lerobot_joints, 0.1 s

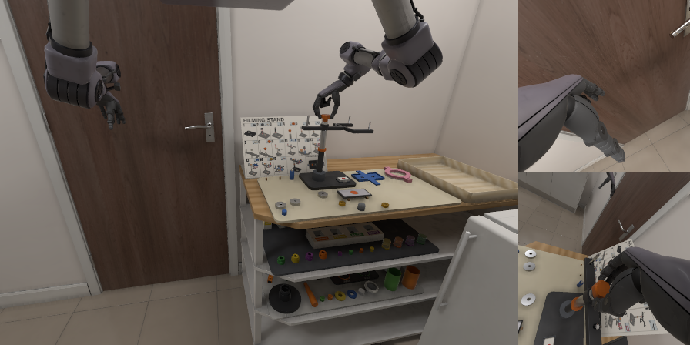R joints 7 46 97 77 -82 -57, 450 -418 310, -1 0 -100, 45 89 -1, 31, tips 15 23 124, 22 69 126, 5 69 125, -11 40 62, -27 38 56. L joints 21 21 79 23 -64 -4, 592 424 272, 0 0 -100, -100 0 0, 96, tips 15 12 123, 26 -105 124, 5 -106 125, -16 -106 122, -40 -102 103. Torso joints 788. Base. Camera -480 37 471, 91 -17 -38, -19 -98 1
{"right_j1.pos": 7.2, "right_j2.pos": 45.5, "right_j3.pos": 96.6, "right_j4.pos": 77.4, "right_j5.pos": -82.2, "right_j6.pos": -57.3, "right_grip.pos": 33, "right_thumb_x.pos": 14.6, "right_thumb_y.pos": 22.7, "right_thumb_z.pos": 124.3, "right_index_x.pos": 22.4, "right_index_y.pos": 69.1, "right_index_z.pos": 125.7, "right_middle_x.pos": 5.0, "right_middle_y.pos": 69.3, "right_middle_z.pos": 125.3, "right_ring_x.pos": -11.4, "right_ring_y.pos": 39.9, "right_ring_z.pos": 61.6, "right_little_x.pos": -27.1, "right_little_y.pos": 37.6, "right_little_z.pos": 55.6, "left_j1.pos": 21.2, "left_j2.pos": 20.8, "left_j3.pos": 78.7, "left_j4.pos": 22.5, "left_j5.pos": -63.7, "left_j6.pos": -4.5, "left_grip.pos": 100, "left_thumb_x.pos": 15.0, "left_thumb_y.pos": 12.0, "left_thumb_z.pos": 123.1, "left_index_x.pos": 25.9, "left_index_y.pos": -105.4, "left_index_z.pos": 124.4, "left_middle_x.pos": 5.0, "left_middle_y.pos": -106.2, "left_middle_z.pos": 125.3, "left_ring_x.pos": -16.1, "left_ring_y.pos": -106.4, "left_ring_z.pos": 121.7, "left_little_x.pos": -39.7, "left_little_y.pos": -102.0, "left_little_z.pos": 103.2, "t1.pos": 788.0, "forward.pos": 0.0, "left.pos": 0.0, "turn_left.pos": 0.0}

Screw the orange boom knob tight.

{"right_j1.pos": -3.8, "right_j2.pos": 48.0, "right_j3.pos": 107.7, "right_j4.pos": 63.1, "right_j5.pos": -64.4, "right_j6.pos": -24.9, "right_grip.pos": 18, "right_thumb_x.pos": 15.7, "right_thumb_y.pos": 33.9, "right_thumb_z.pos": 121.9, "right_index_x.pos": 21.4, "right_index_y.pos": 61.8, "right_index_z.pos": 124.2, "right_middle_x.pos": 5.0, "right_middle_y.pos": 64.9, "right_middle_z.pos": 123.8, "right_ring_x.pos": -11.4, "right_ring_y.pos": 39.9, "right_ring_z.pos": 58.7, "right_little_x.pos": -27.1, "right_little_y.pos": 38.0, "right_little_z.pos": 53.6, "left_j1.pos": 21.2, "left_j2.pos": 20.8, "left_j3.pos": 78.7, "left_j4.pos": 22.4, "left_j5.pos": -63.7, "left_j6.pos": -4.4, "left_grip.pos": 100, "left_thumb_x.pos": 15.0, "left_thumb_y.pos": 12.0, "left_thumb_z.pos": 123.1, "left_index_x.pos": 25.9, "left_index_y.pos": -105.4, "left_index_z.pos": 124.4, "left_middle_x.pos": 5.0, "left_middle_y.pos": -106.2, "left_middle_z.pos": 125.3, "left_ring_x.pos": -16.1, "left_ring_y.pos": -106.4, "left_ring_z.pos": 121.7, "left_little_x.pos": -39.7, "left_little_y.pos": -102.0, "left_little_z.pos": 103.2, "t1.pos": 787.8, "forward.pos": 0.0, "left.pos": 0.0, "turn_left.pos": 0.0}
